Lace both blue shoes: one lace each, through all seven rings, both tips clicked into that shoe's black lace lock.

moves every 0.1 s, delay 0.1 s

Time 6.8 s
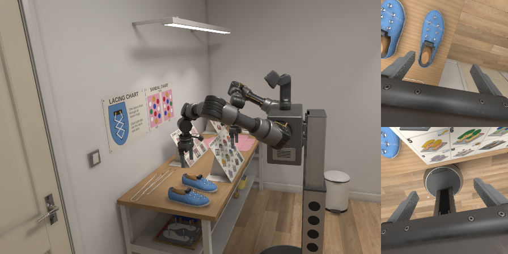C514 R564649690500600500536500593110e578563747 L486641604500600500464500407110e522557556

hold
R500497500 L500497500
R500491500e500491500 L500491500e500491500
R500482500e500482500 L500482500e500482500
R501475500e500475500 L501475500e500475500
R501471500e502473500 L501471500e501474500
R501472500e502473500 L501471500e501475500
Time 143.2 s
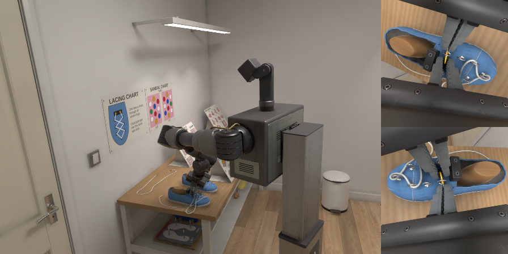C514 R491696627450575457414462533002e578612674 L489693620472590533587538468009e468591570

L501499499501501500500
R500501501501501500500 L502495498503502499500
R501501503503502499500 L503491496505503498500
R502501505505504498500 L503487495507503497500
R503500507506505498500 L504487496508504496503
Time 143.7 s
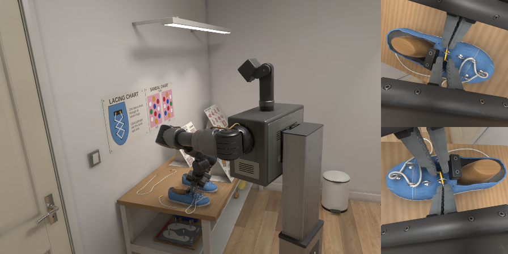C514 R491696628450577460414462534002e578612674 L490691619475589537587538468009e466590569

R504500509506505498500 L503488500509504494500
R504500509505503498500 L503492505508505492500
R502500508 L503495508508505490500
R500500506 L503497509509506489500
R498499505 L503498508509506489500
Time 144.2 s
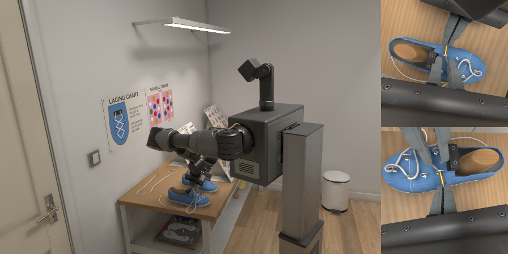C514 R493696632451581469415462536002e578610675 L492687620488586550588532466012e457590558

R498499505 L503498509509507489500
R498499505 L504498509509507489500
R500500506 L503497509510506489500
R502500507 L504497508510506489500e490513477
R505498505497501498500e501494503 L503498508510506489500e493514480
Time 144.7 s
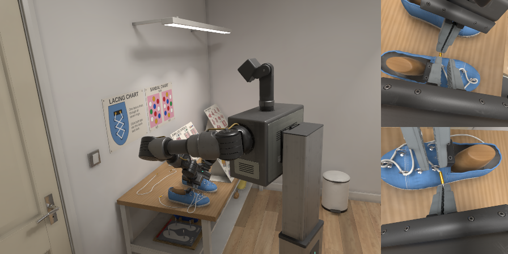C514 R492696634451581468415462536002e578610675 L493686625509577563589521461012e448596545

R508492501492502493500e499490503 L503500508509506489500e495517482
R509487498487502489500 L503503508507505491500
R510484496484502487500 L503508508504503495500
R509488497487501489500 L502508507
R506493498493501494500 L502506504
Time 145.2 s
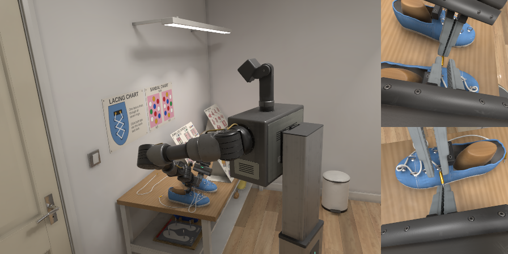C514 R496691634461581456412481544002e579606676 L495687629524568569589514456012e447603538

L501501501500500500487
hold
hold
hold
hold
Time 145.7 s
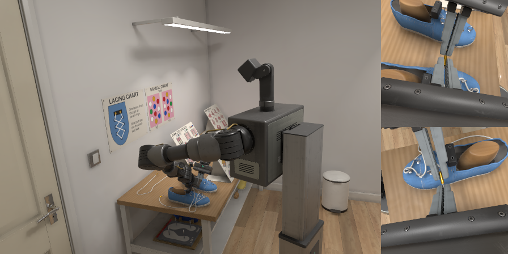C514 R497690634463580453412485545002e578605676 L495688629524568569589514456005e447604539

hold
hold
R500500500500500500515
hold
hold
hold
